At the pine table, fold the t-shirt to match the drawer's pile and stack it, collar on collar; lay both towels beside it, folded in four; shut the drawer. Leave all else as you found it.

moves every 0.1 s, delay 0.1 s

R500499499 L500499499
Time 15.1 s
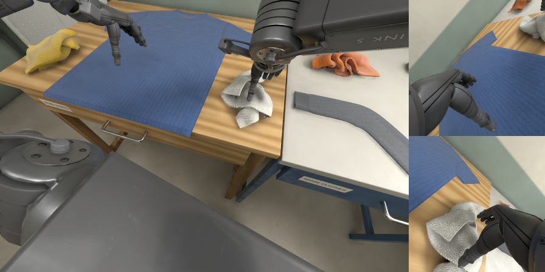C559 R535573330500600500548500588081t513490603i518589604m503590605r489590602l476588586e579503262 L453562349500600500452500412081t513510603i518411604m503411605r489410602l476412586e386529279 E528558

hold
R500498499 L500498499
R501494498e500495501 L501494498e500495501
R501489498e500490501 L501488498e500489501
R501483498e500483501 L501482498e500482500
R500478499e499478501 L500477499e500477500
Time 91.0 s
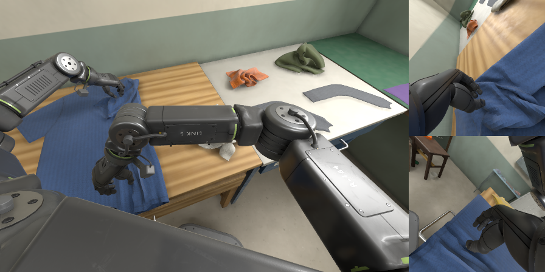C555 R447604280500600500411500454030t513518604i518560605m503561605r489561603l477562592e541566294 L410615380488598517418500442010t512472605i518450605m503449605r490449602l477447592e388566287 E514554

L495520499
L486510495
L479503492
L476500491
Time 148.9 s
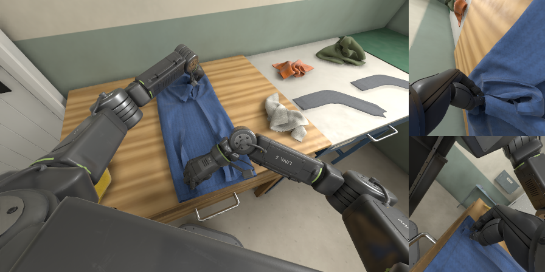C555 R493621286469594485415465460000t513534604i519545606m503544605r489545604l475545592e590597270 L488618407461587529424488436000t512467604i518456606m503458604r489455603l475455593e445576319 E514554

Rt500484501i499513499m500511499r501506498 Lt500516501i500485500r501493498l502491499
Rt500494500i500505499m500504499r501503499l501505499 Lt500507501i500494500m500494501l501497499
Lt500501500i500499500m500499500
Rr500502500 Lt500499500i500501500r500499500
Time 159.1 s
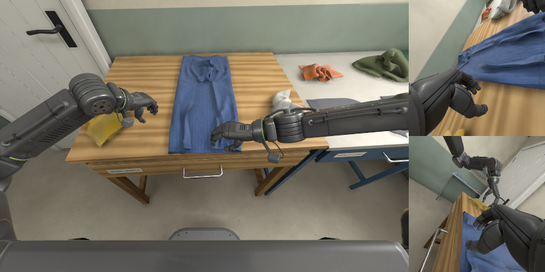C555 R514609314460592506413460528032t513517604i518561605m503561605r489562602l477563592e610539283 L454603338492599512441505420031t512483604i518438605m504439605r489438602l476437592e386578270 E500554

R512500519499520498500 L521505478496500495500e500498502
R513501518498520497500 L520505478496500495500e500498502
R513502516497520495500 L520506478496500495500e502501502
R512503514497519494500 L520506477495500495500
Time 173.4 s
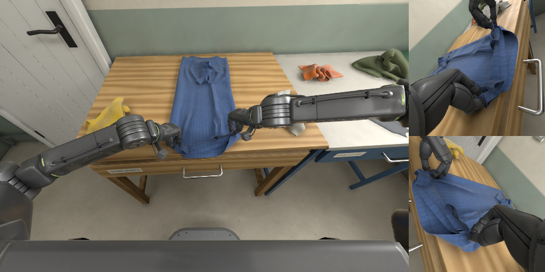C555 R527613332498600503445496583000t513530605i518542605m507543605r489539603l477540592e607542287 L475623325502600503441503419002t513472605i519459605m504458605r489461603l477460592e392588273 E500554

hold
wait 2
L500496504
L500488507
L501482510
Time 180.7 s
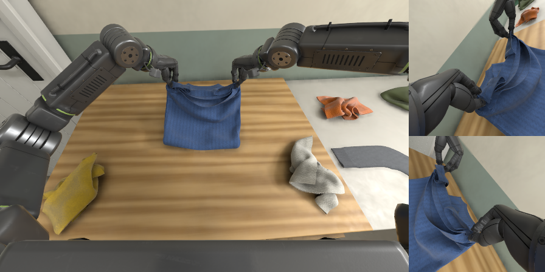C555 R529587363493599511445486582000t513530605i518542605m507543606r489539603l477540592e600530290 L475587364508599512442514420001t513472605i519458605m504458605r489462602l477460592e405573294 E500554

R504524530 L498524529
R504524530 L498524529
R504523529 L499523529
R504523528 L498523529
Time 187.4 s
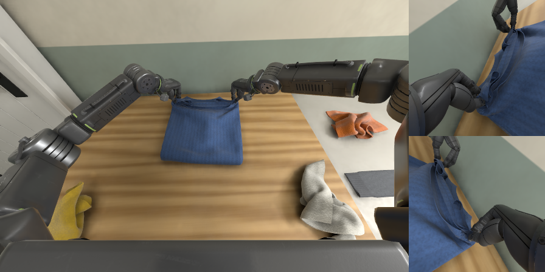C555 R533614373492599512445486582000t513530605i518542605m507543606r489539603l477540592e595543297 L473614373508599512442514420000t513470604i519458606m504458605r489462602l477460592e409584292 E500554

R499500497
hold
hold
hold
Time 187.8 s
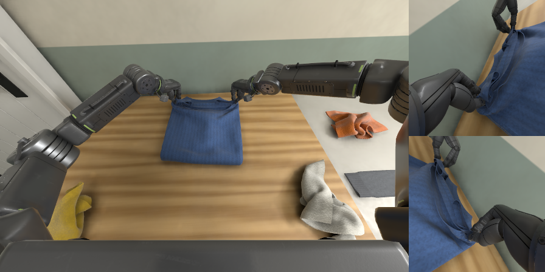C555 R533614372493599512445486582000t513530605i518542605m507543606r489539603l477540592e595544297 L473614372508599512442514420000t513470604i519458606m504458605r489462602l477460592e409584292 E500554

hold
hold
hold
R500502504498498498500 L500502503498502502500
R499505509496496496500 L501505507496504504500
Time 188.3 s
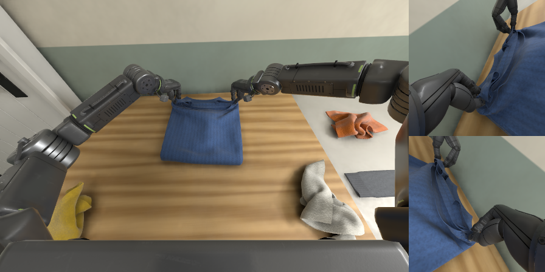C555 R533614372493599511445486582000t513530605i518542605m507543606r489539603l477540592e595544297 L473614373508599511442514420000t513470604i519458606m504458605r489462602l477460592e409584291 E500554

R498507513494495495500 L502507511494505505500
R496508514493494495500 L502508512493506506500
R497507514493494495500 L502508512493506506500
R497507513493494494500 L502507511493506506500
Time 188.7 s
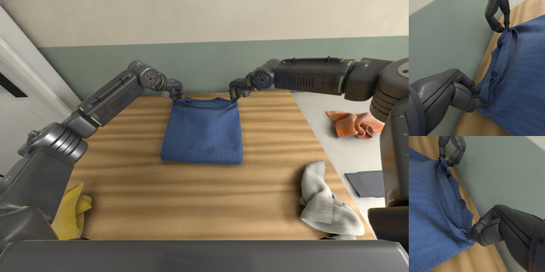C555 R532617376498600504440495580000t514530605i518542605m507543606r489539603l477540592e590546300 L473617376503600504436505423000t513470604i519458606m504458605r489462602l477460592e414582295 E500554

R497508513494494494500 L502507511493506506500
R497507512494494495500 L502507510494506506500
R498505508 L502505507496504504500
hold
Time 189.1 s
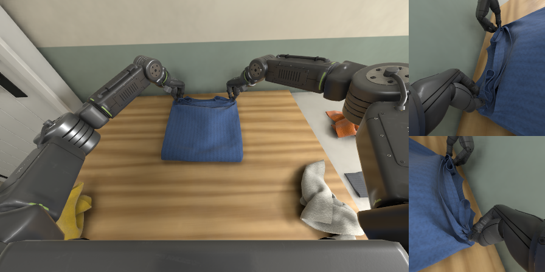C555 R532619381504600496434505575000t514530605i518542605m507543606r489539603l477540592e583551304 L474619380497600496431495428000t513470604i519458605m504458605r489462602l477460592e421579300 E500554

R499501500499499499500
L500499499
hold
hold
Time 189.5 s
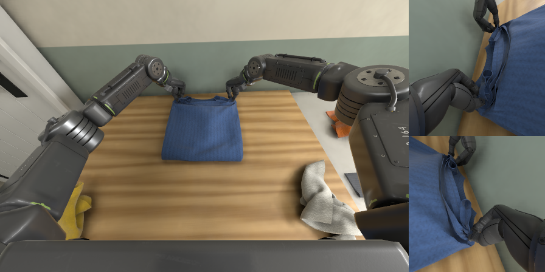C555 R532620381505600495433507574000t514530605i518542605m507543606r489539603l477540592e580553305 L474620380495600495431493428000t513470604i519458605m504458605r489462602l477460592e424578301 E500554

R500499499
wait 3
Rt504535481i498481490l500501500 Lt501489497i498507498m500502499r500499500l499500500
Rt502522490i499493497m496499498r499507501l497507501 Lt500497499i499499500m500495500r500493500l497493501
Rt500499498i500511501m496512500r499517502l498518501 Lt500508500i500486501m500487501r499479502l498481501
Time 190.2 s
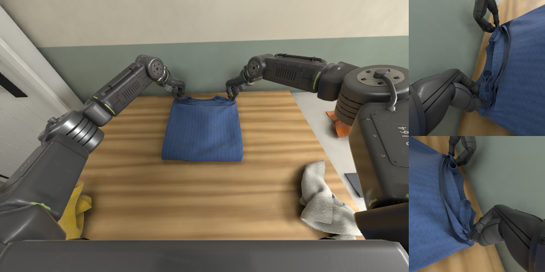C555 R532620381505600495433507574000t513530605i518542605m507543606r489539603l477540592e580553305 L474620380495600495431493428000t513470605i518458606m504458605r489462602l477460592e424578301 E500554

Rt499485499i500520500m498519500r499524501l500522500 Lt500514500i500481501m500483501r499478501l501480501
Rt499481500i500519499m499516499r500515499 Lt500515500i500480499m500488500r500482499l502483499
Ri500514499m500511500r502507498 Lt500512500i500488499m500490499l502491499
Rt500494500i500506499r501504498l501505499 Lt500504500i500495499r501496499l501495499
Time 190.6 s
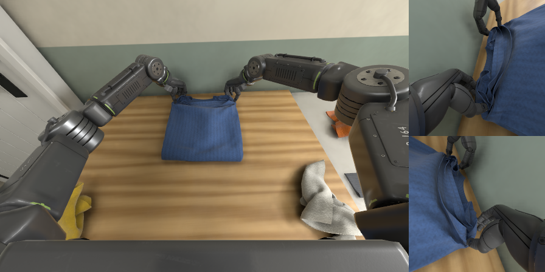C555 R532620381505600495433507574030t513518604i518560605m504561605r488560603l476562592e580553304 L474620380495600495431493428030t513483605i518439606m504442606r489439603l476438592e424578301 E500554

Ri500501500
Rr500503500 Lt500499500
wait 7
R500498499 L500497499
R500493499 L500493499
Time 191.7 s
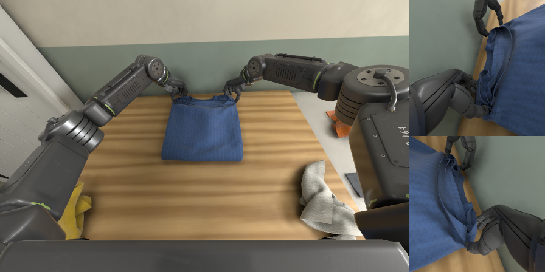C555 R532620381505600495433507574036t513515604i518563605m504564606r489564602l476566592e580553304 L474620380495600495431493428035t513485604i518437605m503437605r490437602l477435592e424578301 E500554

R500488499 L500488500
R500484499 L500484500
R499484499501502500500 L500484500500498500500
R497486498502507501500 L501487499502493499500
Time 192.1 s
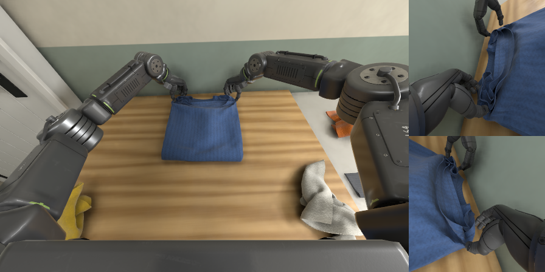C555 R532617382505600495433507574036t513515604i518563605m504564606r489564602l476566592e581552304 L474617381495600495431493428035t513485604i518437605m503437605r490437602l477435592e423577302 E500554

R495490497504513502500 L502490498503488498500
R494492495504517502500 L502492497505484498500
R493493494505519502500 L502493496505483497500
R493493493505519502500 L502494496505482497500
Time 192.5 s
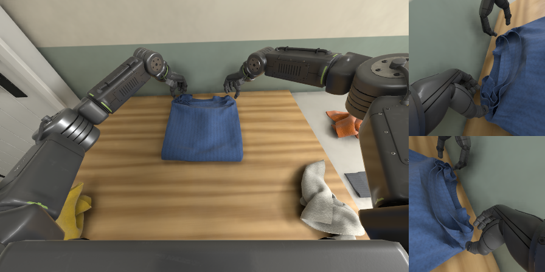C555 R530613381503600498443504582036t513515604i518563605m504564606r489564602l476566592e582547304 L474613381497600498439496421035t513485604i518437605m503437605r490437602l477435592e421577301 E500554

R493494493505519503500e498485499 L502494497505482497500
R493494493505519503500e498489499 L502494497505482498500
R494494494505519503500e499496500 L503494497505482498500
R493494494506519502500e500501500 L503494497505482498500
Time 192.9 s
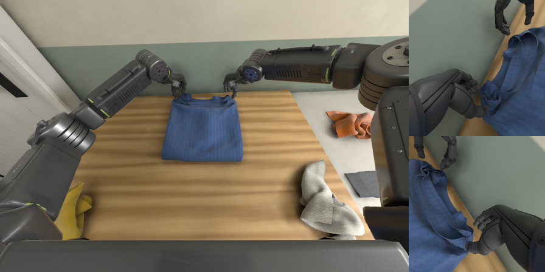C555 R528612380501600503461498592036t513515604i518563605m504564606r489564602l476566592e582541303 L475611380500600503457503410035t513485604i518437605m503437605r490437602l477435592e419579299 E500554

R493493494506519502500e499504501 L503494497506482497500
R493494494506520503500e496502502 L503493497506482497500e502503500
R494494495505518503500 L503494497505484497500e503502501
R496495497504512502500 L502495498503489498500
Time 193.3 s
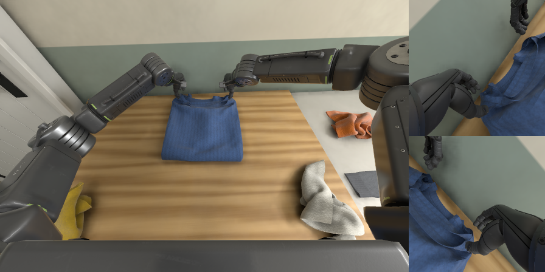C555 R526610378500600509482491598036t513515604i518563605m504564606r489564602l476566592e582540303 L476610380502600509476509403035t513485604i518437605m503437605r490437602l477435592e418580298 E500554

R498497498
L501499499501498500500
hold
hold
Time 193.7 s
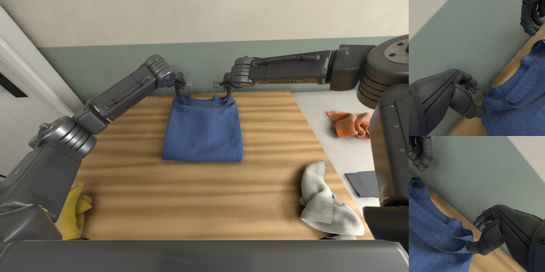C555 R525609378499599513493487599036t513515604i518563605m504564606r489564602l476566592e581540303 L477609380502599512486512402035t513485604i518437605m503437605r490437602l477435592e419580298 E500554

R499504500497501500500t500499500i500501500m500501500r500501500l500501500 L500503500498500501500t500501500i500499500m500499500r500498500l500498500
R499508502495501499500t500495500i500506500m500505500r500506500l500505500 L501507501495499501500t500505500i500495500m500494500r500494500l500494500
R498511503494501499500 L501510502493499501500
R498511504493501499500r500504500 L502512502493499501500
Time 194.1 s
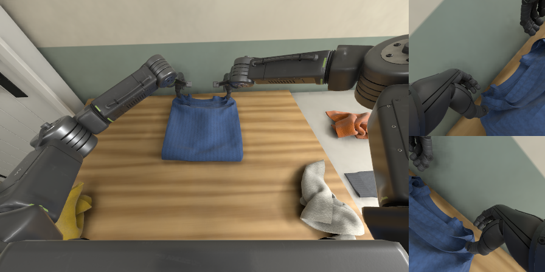C555 R525610378499599510494490599038t513514604i518565605m504565606r489565602l476567592e580541304 L477610380501599510486511402038t513486604i518435605m503435605r489435602l477433592e420580299 E500554

R498511504493501500500 L501512502493499501500t500502500
R498512503494501500500 L502512502494499501500
R499513502496500500500 L501513501
R500515501498500500500 L501515500
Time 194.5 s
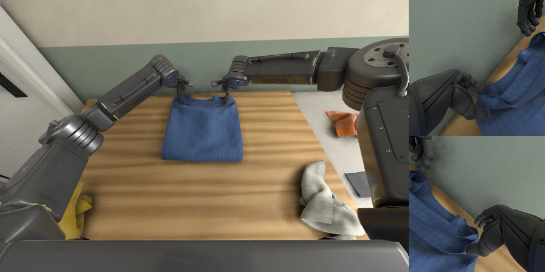C555 R524614380500600502495498600046t512510604i518569605m504569606r489569602l476571592e576543305 L477614380500600502487502401046t513490604i518432605m503431605r489431602l477429592e423580300 E500554

R500516499 L500516499499500500500
R500516499 L500516499
R500514499 L500514499
R500511499e493506503 L500512499
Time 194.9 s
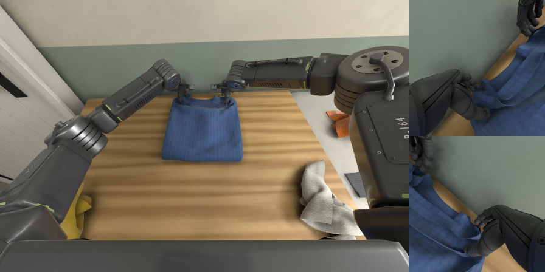C555 R524619380500600500495500600046t512510604i518569605m504569606r489569602l476571592e575547306 L478619381500600500488500401046t513490604i518432605m503431605r489431602l477429592e425582300 E500554

R500509499 L500509499
R500508498 L500508499
Rt500499500
hold
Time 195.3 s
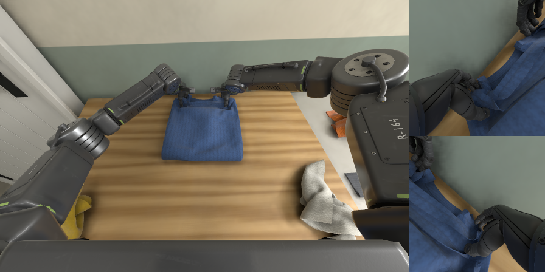C555 R524622380500600500495500600046t512511604i518569605m504569606r489569602l476571592e574548307 L478622381500600500488500401046t513490604i518432605m503431605r489431602l477429592e425583300 E500554

R500505500 L500504500
R500505500t501497501
hold
hold
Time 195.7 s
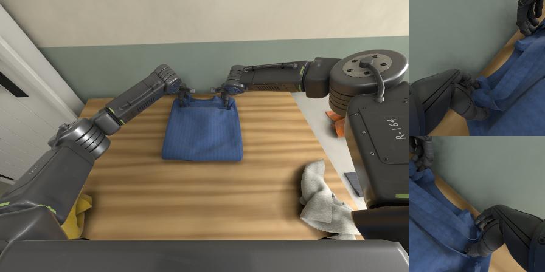C555 R524623381500600500495500600045t512511604i518569605m504569606r489569602l476571592e574548308 L478623381500600500488500401046t513490604i518432605m503431605r489431602l477429592e426583301 E500554

Rt501497501
Rt500504500i500495500m500495499r500495500l501495500 Lt500494500i500505500m500505500r500505500l500505500
Rm500495500 L500504499
R500505498i500495500m500495500r500495500l500495500 Li500505500m500505500r500505500
Rt501504500i500495500m500495500r500495500l500495500 Li500505500m500505500r500505500l500504500
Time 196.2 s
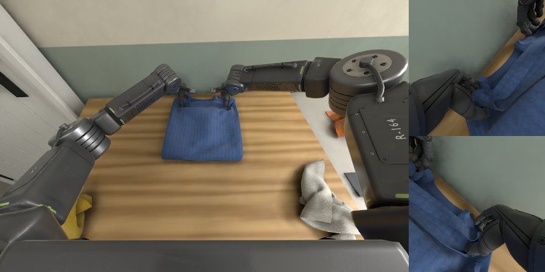C555 R524622381500600500495500600041t512512604i518566605m504565605r489566602l477567592e573548308 L478623382500600500488500401042t513489604i518435605m503434605r489434602l477433592e426583301 E500554

Rt501504500i500495500m500495500r500495500l500495500 Li500505500m500505500r500505500l500505500
R501505500t501504500i500495500m500495500r500495500l500495500 Lt500499500i500505500m500505500r500505500
Rt501505500i500495500m500495500r500495500l500495500 Li500505500m500505500r500505500l500505500
Ri500495500m500495500r500495500l500495500 Li500505500m500505500r500505500l500505500
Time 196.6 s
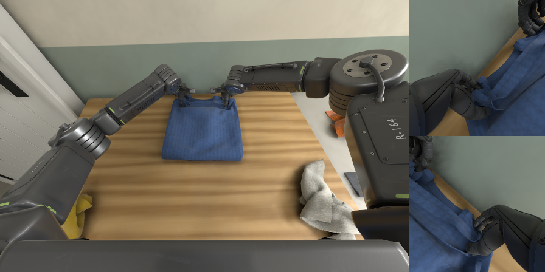C555 R524623380500600500495500600034t512513604i518560605m504560605r489560602l477561592e574548308 L478623381500600500488500401036t512489604i518440605m504440605r489440602l477438592e426584301 E500554

Ri500495500m500495500r500495500l500495500 Lt500499500i500506500m500505500r500505500l500505500
Rt500505500i500495500m500495500r500495500l500495500 Li500506500m500505500r500505500l500505500
Rt500506500i500495500m500495500r500495500l500495500 Li500506500m500505500r500505500l500505500
Rt500501500i500494500m500495500r500495500l500495500 Li500506500m500505500r500505500l500505500
